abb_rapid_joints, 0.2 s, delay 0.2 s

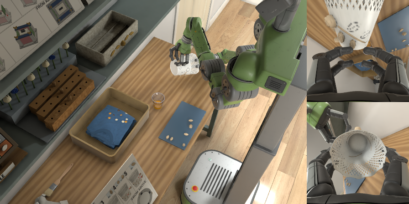R joints 50 -10 54 7 138 -135 58, 437 -246 161, 57 81 14, 63 -32 -71, 112, tips 19 -64 147, 18 64 147, -18 64 147, -18 -62 147. L joints -48 24 53 22 28 -131 59, 495 -142 235, 18 28 -94, -84 55 0, 21, tips 19 19 131, 18 -18 131, -18 -18 131, -18 17 131. Torso joints 824. Base. Camera -22 1138 1606, 28 -55 -78, -87 -49 3
T_ROB_R: MoveAbsJ [49.7,-9.7,53.6,7.0,137.5,-135.1,57.6], vmax, fine, tool0;
T_ROB_R: g_MoveTo 112.0;
T_ROB_R: Set_thumb [18.5,-64.4,147.0];
T_ROB_R: Set_index [18.4,63.6,146.9];
T_ROB_R: Set_middle [-18.4,63.6,146.9];
T_ROB_R: Set_ring [-18.4,-62.3,147.1];
T_ROB_L: MoveAbsJ [-48.0,24.2,53.4,22.4,28.5,-131.2,58.7], vmax, fine, tool0;
T_ROB_L: g_MoveTo 21.1;
T_ROB_L: Set_thumb [18.7,18.8,130.7];
T_ROB_L: Set_index [18.4,-18.3,131.2];
T_ROB_L: Set_middle [-18.4,-17.6,131.3];
T_ROB_L: Set_ring [-18.4,17.3,131.2];
Set_torso [824.0];
Set_base [0.0,0.0,0.0];

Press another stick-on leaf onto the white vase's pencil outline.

T_ROB_R: MoveAbsJ [49.6,-9.6,53.6,6.9,137.8,-135.2,57.7], vmax, fine, tool0;
T_ROB_R: g_MoveTo 97.0;
T_ROB_R: Set_thumb [18.3,-36.5,150.0];
T_ROB_R: Set_index [20.4,23.1,147.9];
T_ROB_R: Set_middle [-16.4,21.6,147.9];
T_ROB_R: Set_ring [-16.4,-25.3,148.1];
T_ROB_L: MoveAbsJ [-48.0,24.4,52.4,22.6,28.0,-130.4,58.4], vmax, fine, tool0;
T_ROB_L: g_MoveTo 20.0;
T_ROB_L: Set_thumb [18.7,17.8,130.7];
T_ROB_L: Set_index [18.4,-18.1,131.1];
T_ROB_L: Set_middle [-18.4,-18.3,130.2];
T_ROB_L: Set_ring [-18.4,18.0,130.2];
Set_base [-0.1,0.0,0.0];
